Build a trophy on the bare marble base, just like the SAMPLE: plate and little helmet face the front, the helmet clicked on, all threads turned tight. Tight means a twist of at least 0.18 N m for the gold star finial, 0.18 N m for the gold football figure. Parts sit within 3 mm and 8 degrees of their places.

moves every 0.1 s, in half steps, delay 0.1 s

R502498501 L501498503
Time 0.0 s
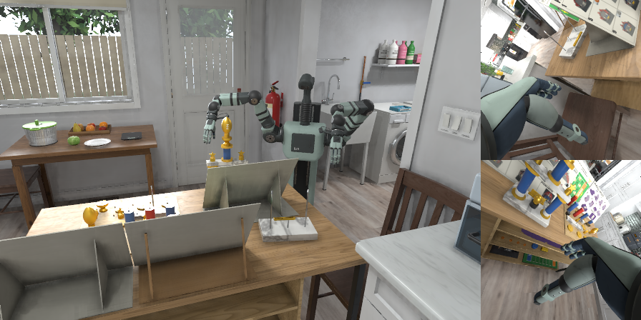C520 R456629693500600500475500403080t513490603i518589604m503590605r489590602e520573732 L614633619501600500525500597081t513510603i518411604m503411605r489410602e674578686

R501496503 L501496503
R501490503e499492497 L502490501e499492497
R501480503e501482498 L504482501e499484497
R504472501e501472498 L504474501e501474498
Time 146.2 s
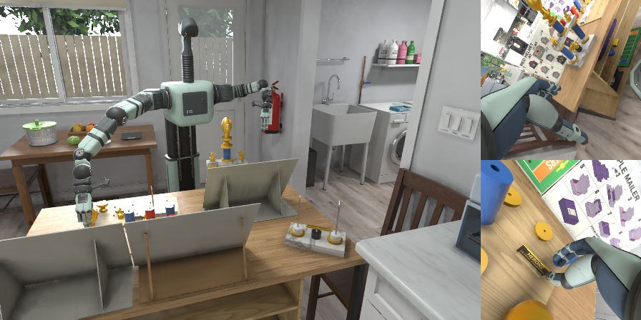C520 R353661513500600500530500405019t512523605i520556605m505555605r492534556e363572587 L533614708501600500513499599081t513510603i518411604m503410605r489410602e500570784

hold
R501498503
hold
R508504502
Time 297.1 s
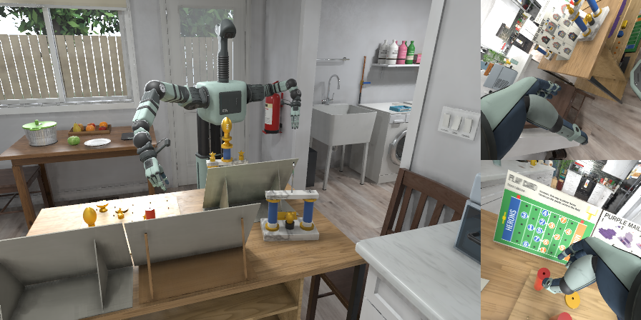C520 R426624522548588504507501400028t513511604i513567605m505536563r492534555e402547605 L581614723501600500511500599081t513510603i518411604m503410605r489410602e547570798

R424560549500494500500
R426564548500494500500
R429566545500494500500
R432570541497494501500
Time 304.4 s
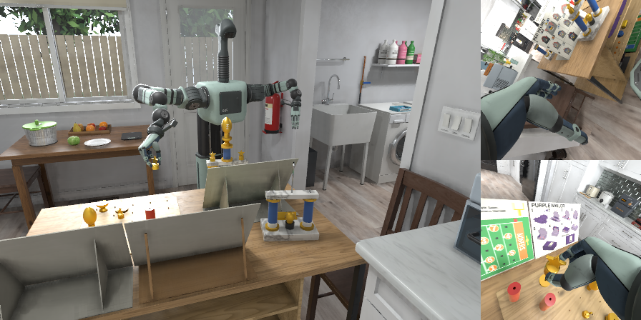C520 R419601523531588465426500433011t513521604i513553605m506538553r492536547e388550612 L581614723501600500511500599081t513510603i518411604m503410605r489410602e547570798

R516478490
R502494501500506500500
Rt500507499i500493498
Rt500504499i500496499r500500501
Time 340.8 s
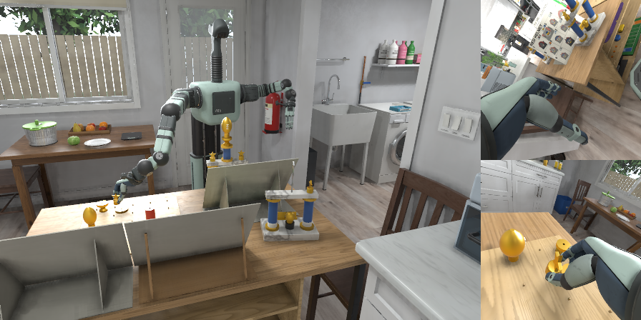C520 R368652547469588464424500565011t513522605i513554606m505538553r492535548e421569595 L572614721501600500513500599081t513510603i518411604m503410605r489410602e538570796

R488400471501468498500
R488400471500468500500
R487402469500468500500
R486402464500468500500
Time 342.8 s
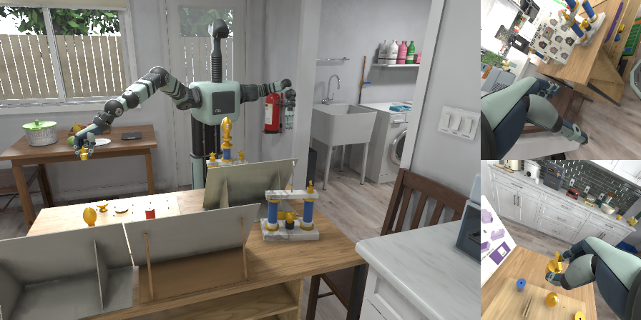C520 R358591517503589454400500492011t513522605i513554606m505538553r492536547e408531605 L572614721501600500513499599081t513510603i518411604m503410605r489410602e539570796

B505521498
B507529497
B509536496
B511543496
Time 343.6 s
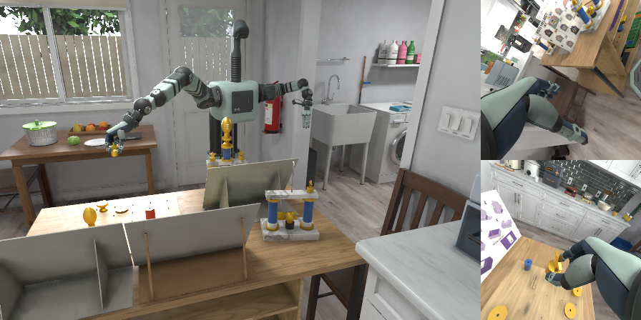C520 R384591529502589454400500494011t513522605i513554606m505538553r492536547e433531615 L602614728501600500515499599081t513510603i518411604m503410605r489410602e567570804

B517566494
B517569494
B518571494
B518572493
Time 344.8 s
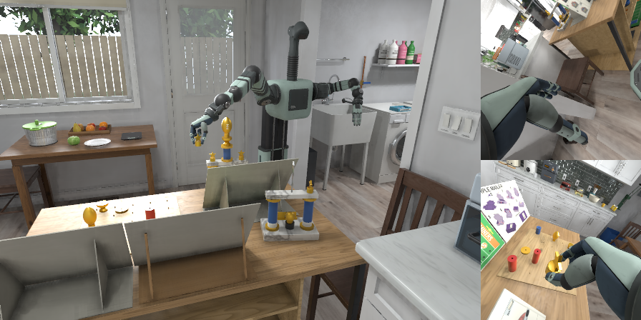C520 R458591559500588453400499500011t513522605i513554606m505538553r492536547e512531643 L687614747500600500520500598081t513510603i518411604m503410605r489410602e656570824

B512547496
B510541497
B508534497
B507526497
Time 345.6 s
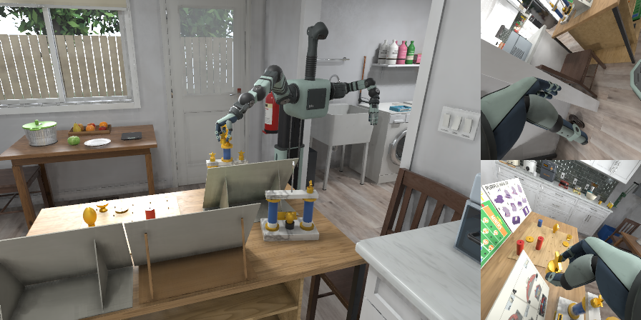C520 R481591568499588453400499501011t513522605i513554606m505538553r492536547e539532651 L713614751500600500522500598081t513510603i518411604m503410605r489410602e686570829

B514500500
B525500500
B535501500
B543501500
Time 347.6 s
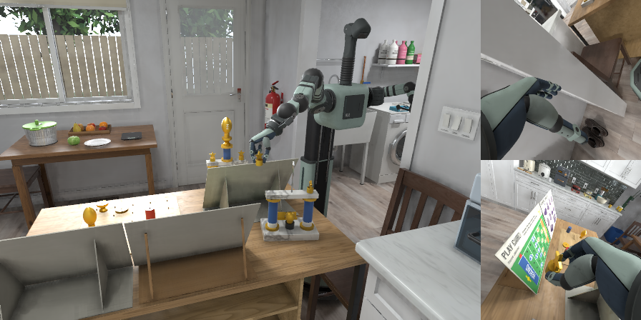C520 R516591505499588453400500501011t514522604i513554606m505538553r492536547e574531588 L747614689501600500522500598081t513510603i518411604m503410605r489410602e721570766

hold
R526522525500490500500
R548544553500478500500
R554560568500474500500
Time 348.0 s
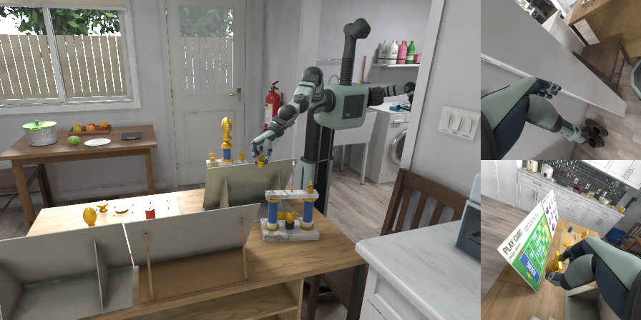C520 R519594507501589454400500497011t514522604i513554606m505538553r492536547e574529589 L748614688501600501522499598081t513510603i518411604m503410605r489410602e721570766

R547570563501474498500t499512497
R543584551501474498500
R537590541501476498500
R530586532501480498500
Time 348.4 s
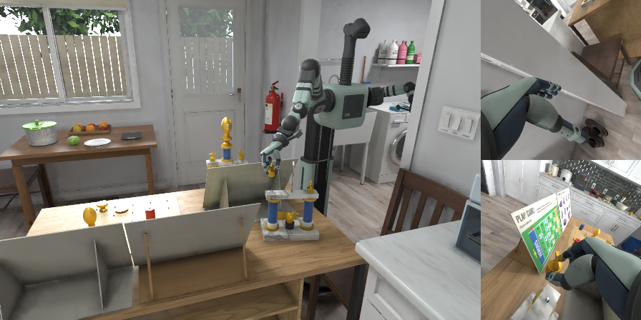C520 R530610519510588454403500478011t513522604i513554606m505538553r492536547e572522595 L747614689501600500522500598081t513510603i518411604m503410605r489410602e721570766

R519574525501484498500
R510544516
hold
hold
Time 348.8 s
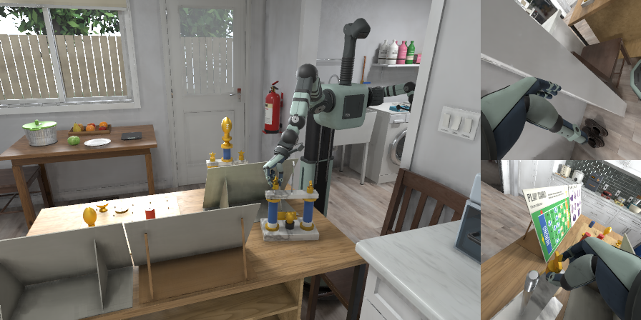C520 R533623523515589456405500469011t513522604i513554606m505538553r492536547e569527593 L747614688501600500522499598081t513510603i518411604m503410605r489410602e721570766

hold
R499500502
R497502503497500501500
R494504506
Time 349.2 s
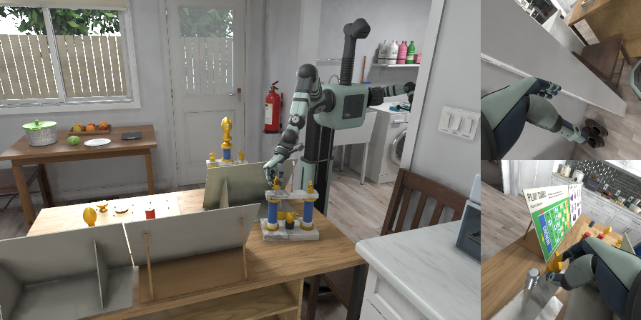C520 R533623523515588456405500469011t513522604i513554606m505538553r492536547e569527593 L748614688501600500522500598081t513510603i518411604m503410605r489410602e721570766

R493506510497500501500
R495508509497500501500
R496508507497500501500
R496510505497500501500
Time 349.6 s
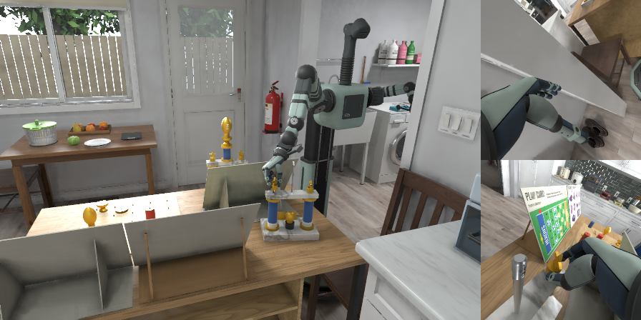C520 R532624524514588454405499469011t513522604i513554606m505538553r492536547e568528592 L747614688501600500522500598081t513510603i518411604m503410605r489410602e721570766

R497510503
R499510502
R499510502
R499506502
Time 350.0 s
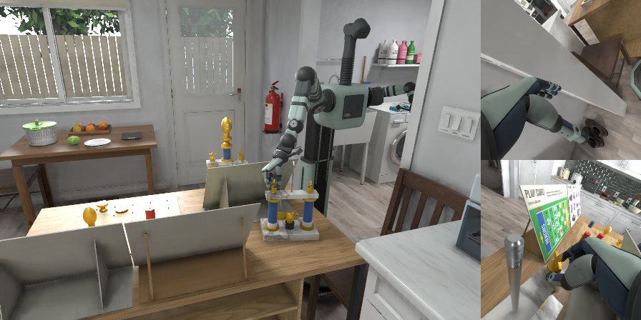C520 R532627524513588453405498469011t513522604i513554606m505538553r492536547e568529592 L747614688501600500522500598081t513510603i518411604m503410605r489410602e721570766

R499502502t502511498i502487496
hold
hold
R501500503500516500500
R503500503500530500500
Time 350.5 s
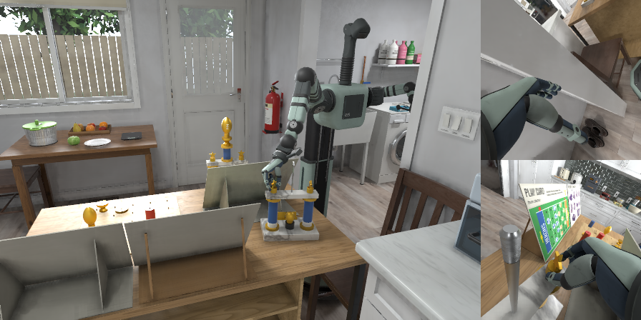C520 R532627524513587453405498469011t513522605i514554606m505538553r492536547e567530591 L747614688501600500522500598081t513510603i518411604m503410605r489410602e721570766

R504500501499538502500
R504500501499536502500t501509498i501491497
R504498501500524500500t500503499i500497499
Rt500499500i500501500
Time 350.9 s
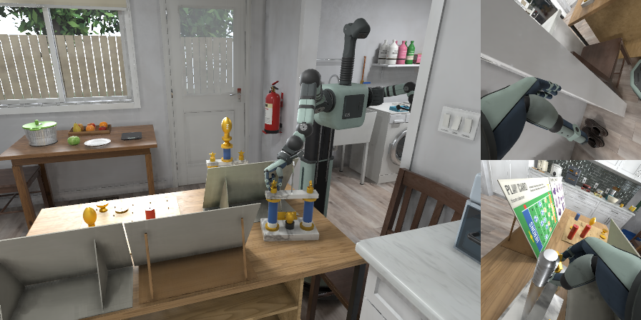C520 R532627525501587451400497492011t513522605i514554606m505538553r492536547e573532588 L748614688501600500522500598081t513510603i518411604m503410605r489410602e721570766

hold
Rt500498500
Ri500500499
Rt500496500i500502500
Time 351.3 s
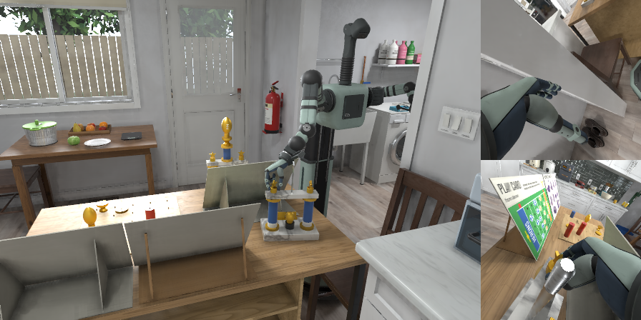C520 R532627525500587452400498496014t513520605i513557606m505538553r492536547e573533588 L747614688501600500522500598081t513510603i518411604m503410605r489410602e721570766

Rt500494500i500507499m500499503r500499502
Rt500491500i500511499m500499506r500499504
Rt500492500i500510500m500499506r500498505
Rt500495500i499506500m500500505r500499505
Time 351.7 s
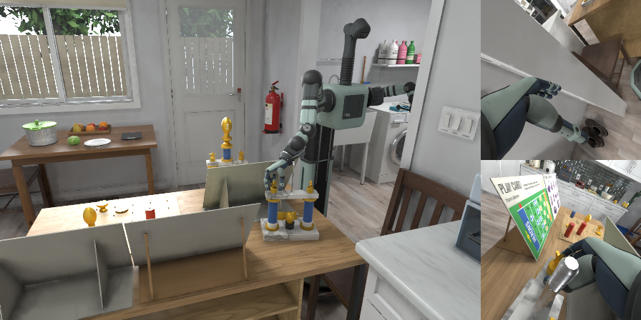C520 R533627524500588452400498496024t513514605i513565605m505536557r492535550e573533588 L748614688501600500522500598081t513510603i518411604m503410605r489410602e721570766

Rt500498500i499501500m500500504r500499504
R497496501i499500500r500500503
R499482504t500496500i500503500
R498466506t500493500i500507500
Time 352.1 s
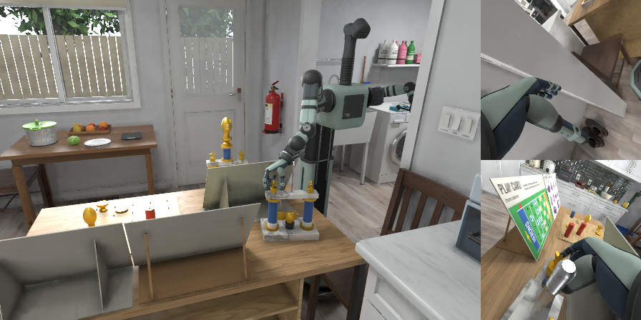C520 R532627524500588452400498496029t513510605i512568605m505536562r492534555e573532588 L747614688501600500522500598081t513510603i518411604m503410605r489410602e721570766

R502458507504494499500t500490500i500510500
R504458508509488499500t500489500i500511500
R505466506516482497500t500488500i500511500
R508476502520476496500t500491499i500509499
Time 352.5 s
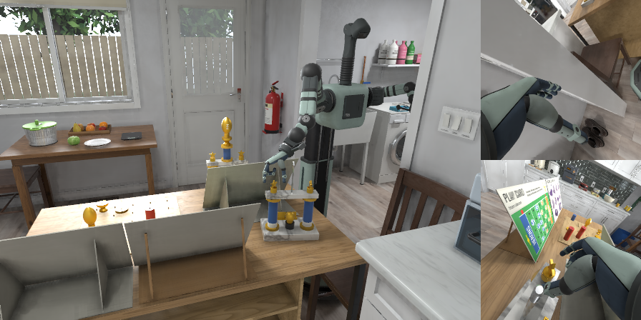C520 R533619526503589455400499491046t513499605i512580605m505536562r492534555e573526591 L747614688501600500522500598081t513510603i518411604m503410605r489410602e721570766

R508484501523472495500
R510486501523472495500
R510486503523474495500t500499500
R510486501521474494500
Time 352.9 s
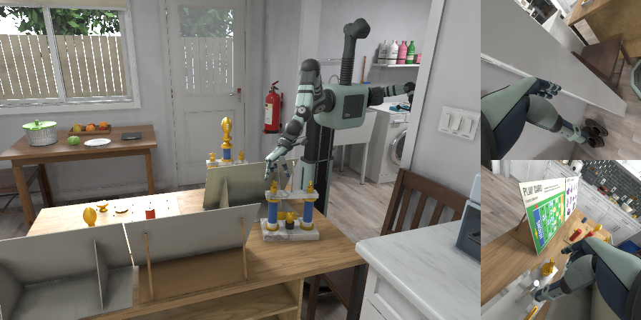C520 R535616526513595472404505472055t513493604i512584605m505536562r492534555e572522595 L747614688501600500522500598081t513510603i518411604m503410605r489410602e721570766

R510488503522472497500
R512490502522472497500
R512490502523474495500
R512490502523474495500
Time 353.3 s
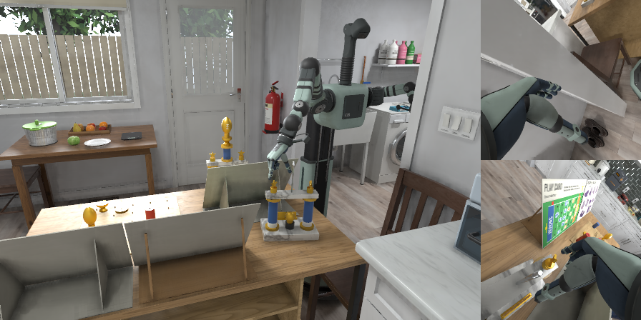C520 R538613527520598491412514455055t513492604i512584605m505536562r492534555e572521596 L747614688501600500522500598081t513510603i518411604m503410605r489410602e721570766

R512490502521472494500
R512492502521472494500
R514494502522474497500
R514496502520476496500
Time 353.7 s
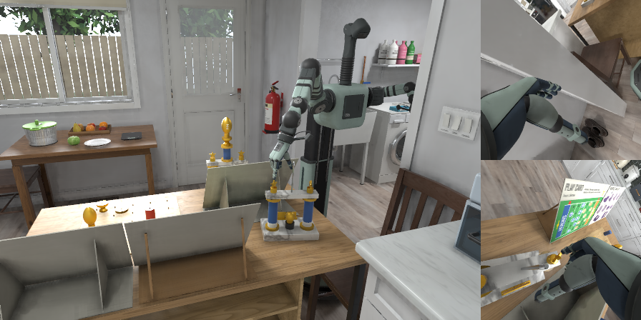C520 R541612528523597511423525441055t513492604i512584605m505536562r492534555e572521595 L747614688501600500522500598081t513510603i518411604m503410605r489410602e721570766

R510498501513484498500
hold
hold
hold
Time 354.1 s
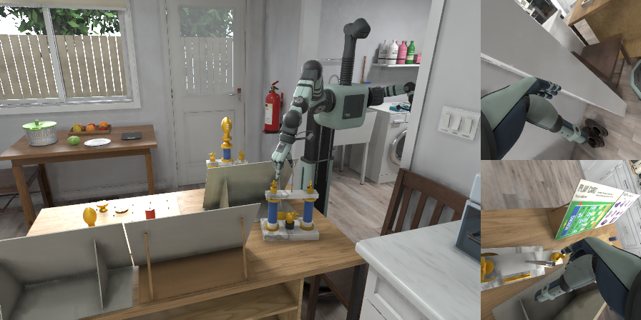C520 R543612528522595521429531436055t513492604i512584605m505536562r492534555e574523593 L748614688501600500522500598081t513510603i518411604m503410605r489410602e721570766

hold
R497516501
R496532501
R495538503
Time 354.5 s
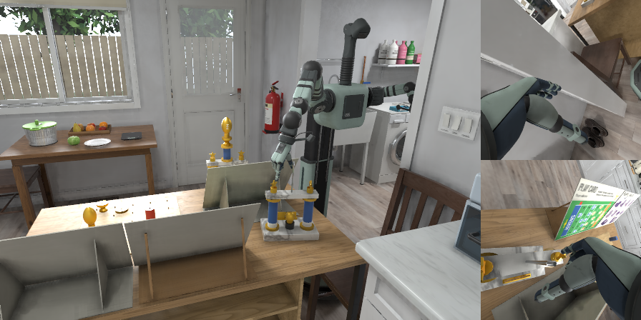C520 R542614528522595521429531436055t513492604i512584605m505536562r492534555e574524593 L748614688501600500522500598081t513510603i518411604m503410605r489410602e721570766

R496532501
R489520501
R482506498
R476500503
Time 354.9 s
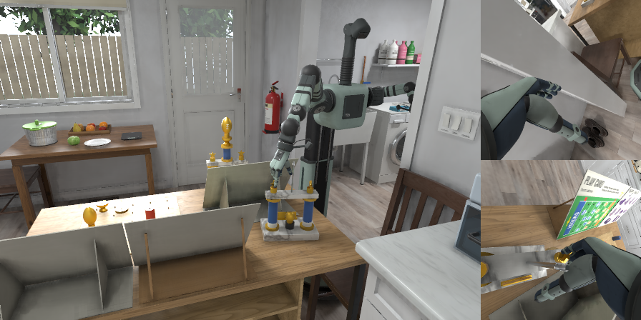C520 R541619527522595521429531436055t513492604i512584605m505536562r492534555e572528591 L747614688501600500522500598081t513510603i518411604m503410605r489410602e721570766

R476498509
R481498515
R483500522
R489500528i498504498
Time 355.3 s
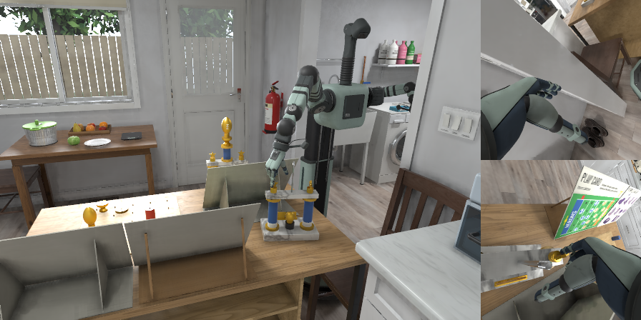C520 R537620529522595521430531436055t513492604i514584606m505536562r492534555e570528591 L748614688501600500522500598081t513510603i518411604m503410605r489410602e721570766

R499498531
R508498528i498503499
R516498522
R523498514
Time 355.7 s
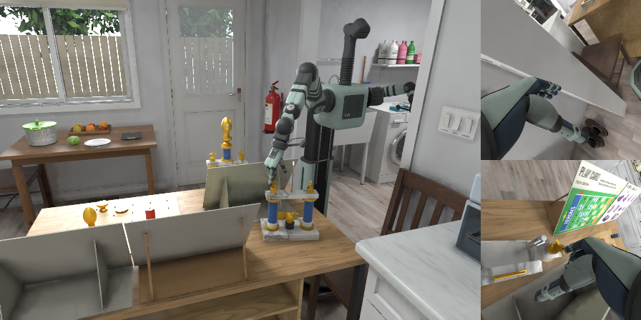C520 R537620533522595521429530436057t513492604i513588604m505536562r492534555e569525593 L747614688501600500522500598081t513510603i518411604m503410605r489410602e721570766

R527498507501500498500i499499500 L501500503
R526500498i500497501
R525500489i501496502
R519498479i502496502
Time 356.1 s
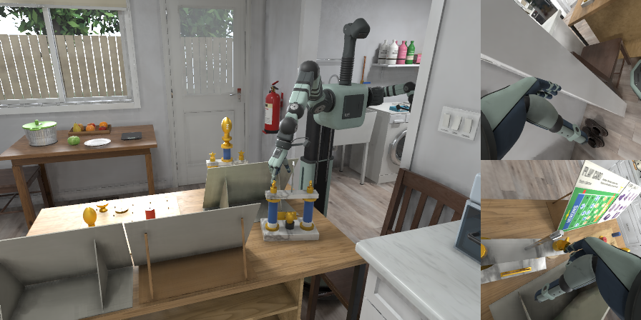C520 R541620534523595521429531437058t513492604i510590603m505536562r492534555e571524594 L747614688501600500522500598081t513510603i518411604m503410605r489410602e721570766

R515498473i504496502
R505500472i505497502
R494500473
R481500479i503503500
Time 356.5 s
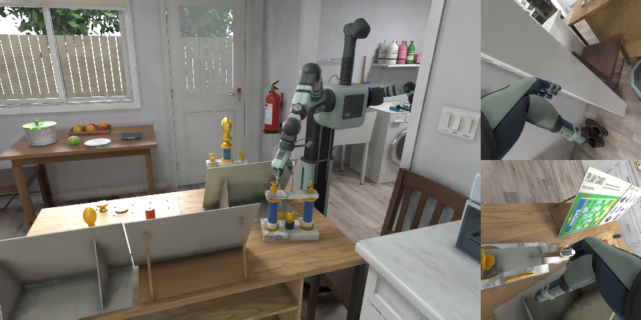C520 R543620530523595521429531437054t513492604i512582606m505536562r492534555e572526592 L748614689501600500522500598081t513510603i518411604m503410605r489410602e721570766

R475498488i502505499
R471498499i501507498
R472498508i500508498
R478498516i500506498
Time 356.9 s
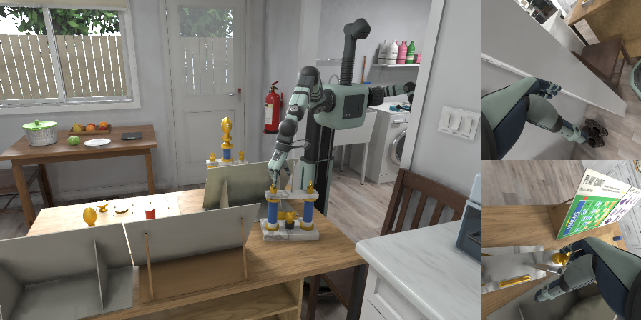C520 R539620527523595521430531436055t513492604i515584606m505536562r492534555e571529591 L748614688501600500521500598081t513510603i518411604m503410605r489410602e721570766

R483500522i499506498
R492500527
R497500529i497502499
R507498525i496499500
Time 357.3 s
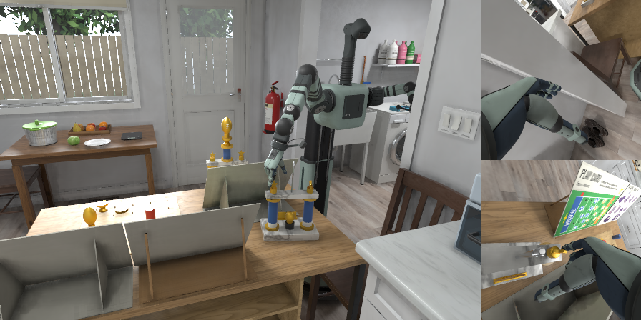C520 R536620531523595521430531436058t513492604i516591604m505536562r492534555e569527592 L747614688501600500522500598081t513510603i518411604m503410605r489410602e721570766

R514498521i497497501
R523498514i497496501
R525498506i497495502
R527500496i498494502
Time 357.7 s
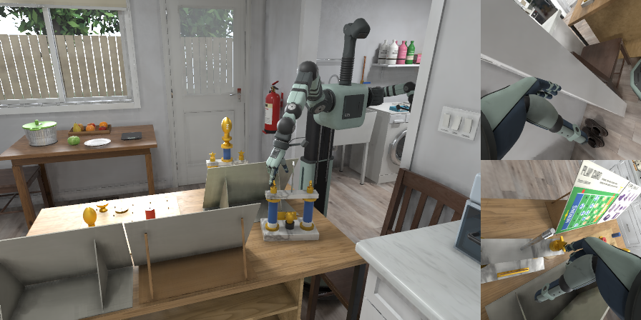C520 R539620535523595521429531436059t513492604i512591603m505536562r492534555e570524594 L747614688501600500522499598081t513510603i518411604m503410605r489410602e721570766

R525500489i500493502
R521498481i502494502
R514498475i503495502
R505498470i504498501
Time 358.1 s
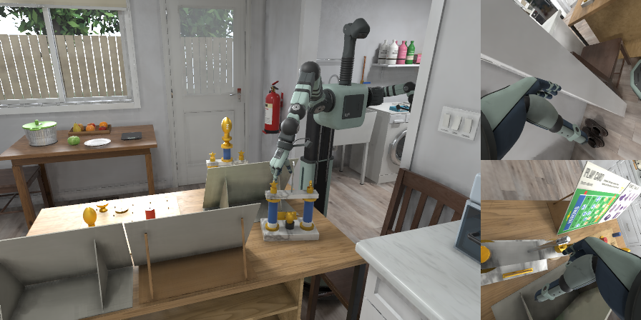C520 R542620533523595521429531437055t513492604i509583605m505536562r492534555e572525593 L747614689501600500522500598081t513510603i518411604m503410605r489410602e721570766

R495500471i504502500
R482500477i504505499
R475500486i503507498
R472498495i502508498
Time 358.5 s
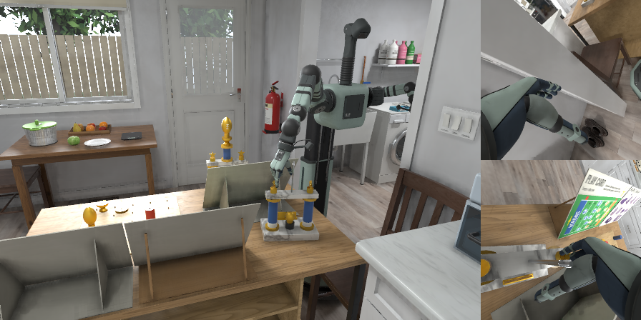C520 R542620528523595521429531436053t513492604i514580606m505536562r492534555e572528591 L748614688500600500521500598081t513510603i518411604m503410605r489410602e721570766

R473498506i500508498
R478498516i500507498
R483500522i499504498
R492500525i499500499
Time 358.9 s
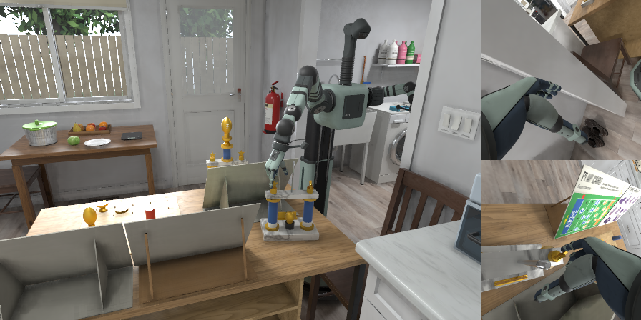C520 R537620529523595521430531436058t513492604i516589604m505536562r492534555e569529591 L747614688501600500522500598081t513510603i518411604m503410605r489410602e721570766

R500498525i497497500
R511498525i498495502
R516498522i497491503
R523498514i498488503
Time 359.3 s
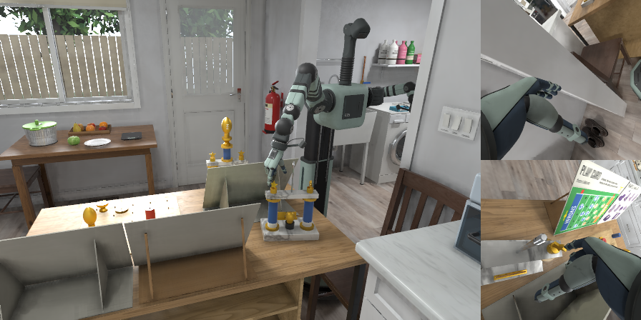C520 R537620534523595521429531436058t513492604i514590603m505536562r492534555e569526593 L747614688501600500522499598081t513510603i518411604m503410605r489410602e721570766

R525498506i498487503
R527498496i499488502
R525498489i500490502
R519498481i502492502
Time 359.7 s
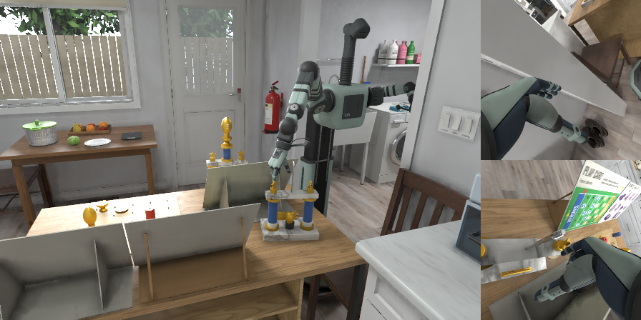C520 R541620534523595521429531437052t513492604i511579606m505536562r492534555e571524594 L747614688501600500522500598081t513510603i518411604m503410605r489410602e721570766

R512498476
R502498475
R491500476i502502500
R480500483i501505499
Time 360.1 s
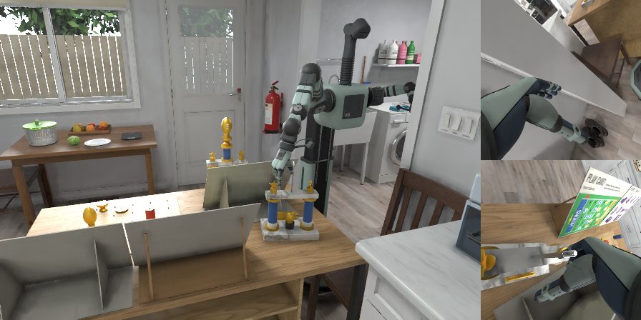C520 R543620529523595521429531436048t513492604i513570608m505536562r492534555e572526592 L748614689501600500522500598081t513510603i518411604m503410605r489410602e721570766

R474500490i501508499
R468500500i500511499
R465502510i499514498
R465502518i497513498
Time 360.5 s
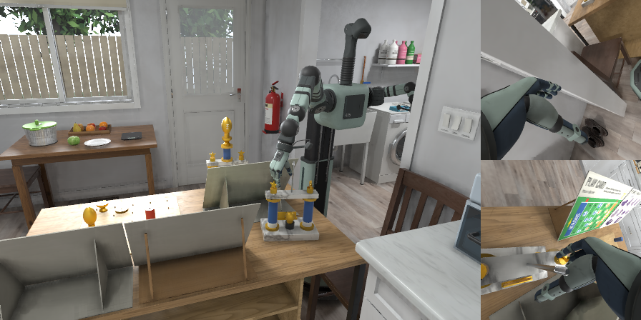C520 R541620527523595521431531435048t513492604i517570608m505536562r492534555e571529591 L748614688500600500521500598081t513510603i518411604m503410605r489410602e721570766

R468502530i495511497
R478502535i493504498
R495500536i494496500
R512498529i496492502
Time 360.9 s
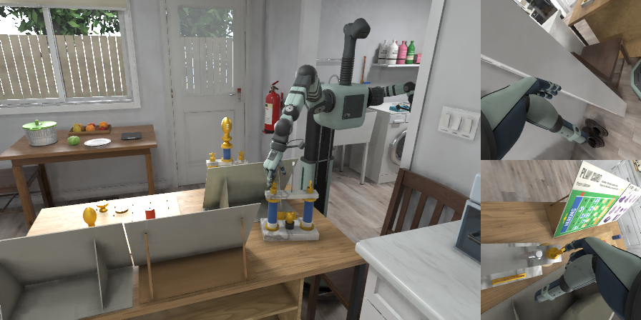C520 R535621531523595521430531436056t513492604i513586604m505536562r492534555e568528592 L747614688501600500522499598081t513510603i518411604m503410605r489410602e721570766

R521496519i499498501
R524498512i501503500
R522500505
R520500496i501504500
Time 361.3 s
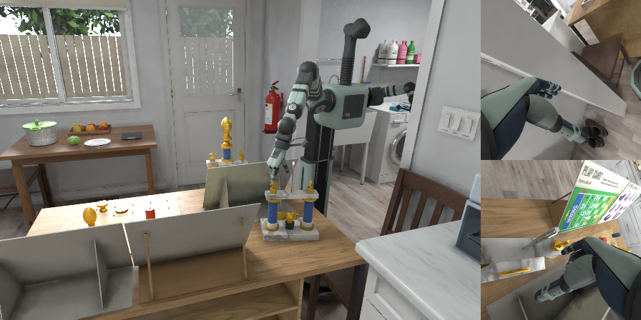C520 R540620535523595521430531436055t513492604i512584605m505536562r492534555e570524594 L748614688500600500522500598081t513510603i518411604m503410605r489410602e721570766

R518500491i501502500
R514498481
R512498476
R502500473i503501500
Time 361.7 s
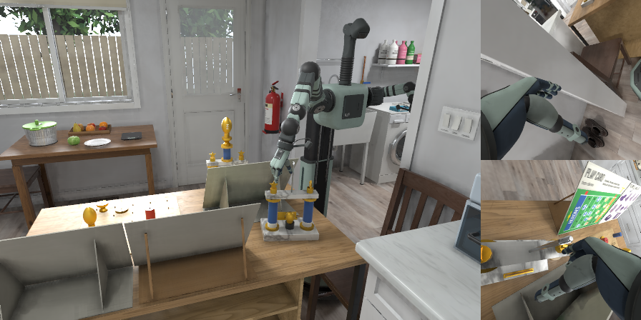C520 R543620533523595521429531437055t513492604i511585605m505536562r492534555e572525593 L747614689501600500522500598081t513510603i518411604m503410605r489410602e721570766

R491500474
R481500479
R477498486i502505499
R473498498i501506498
